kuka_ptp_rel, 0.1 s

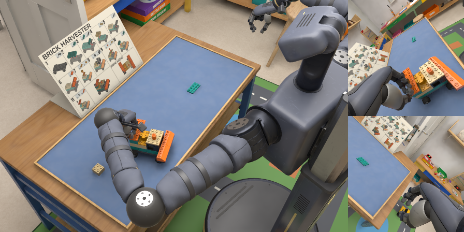R joints 96 85 -85 114 91 -64 7, 480 -361 938, -1 0 -100, 92 40 -1, 19, tips 15 30 124, 24 64 125, 6 64 125, -10 40 66, -21 39 60. L joints 52 89 -53 109 114 -60 -43, 438 369 866, 0 -1 -100, -56 83 -1, 5, tips 14 -35 124, 24 -58 125, 6 -53 125, -11 -43 56, -22 -42 51. Torso joints 566. Base. Camera -243 756 1859, 49 -43 -76, -66 -75 0

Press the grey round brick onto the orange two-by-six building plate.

R: PTP_REL {A1 -0.01, A2 0.02, A3 -0.01, A4 -0.03, A5 0.02, A6 0.02, A7 -0.05}
R: GRIP(19.0)
L: PTP_REL {A1 0.12, A2 -0.11, A3 0.12, A4 0.00, A5 -0.10, A6 -0.19, A7 0.21}
L: GRIP(0.0)
